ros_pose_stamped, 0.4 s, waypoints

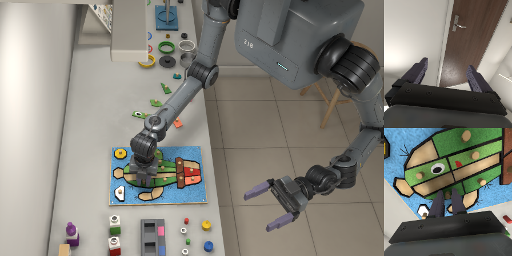R 429 -164 29, 0 0 -100, -65 76 0, 21. L 428 296 399, 97 -26 -3, 26 97 0, 94. Base. Camera 1075 578 1470, -50 -42 -75, -71 70 8
right_pose: {position: {x: 0.4292, y: -0.1635, z: 0.0288}, orientation: {x: 0.345, y: -0.939, z: 0.000, w: 0.001}}
right_gripper: {position: 0.0207}
left_pose: {position: {x: 0.4277, y: 0.2958, z: 0.3986}, orientation: {x: 0.092, y: 0.713, z: -0.092, w: 0.690}}
left_gripper: {position: 0.0940}
base: {forward: 0.0000, left: 0.0000, turn_left: 0.000}

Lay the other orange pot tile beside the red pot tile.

right_pose: {position: {x: 0.4292, y: -0.1636, z: 0.0408}, orientation: {x: 0.345, y: -0.938, z: -0.001, w: 0.001}}
left_pose: {position: {x: 0.4277, y: 0.2958, z: 0.3987}, orientation: {x: 0.092, y: 0.713, z: -0.092, w: 0.690}}
base: {forward: -0.0002, left: 0.0001, turn_left: 0.000}
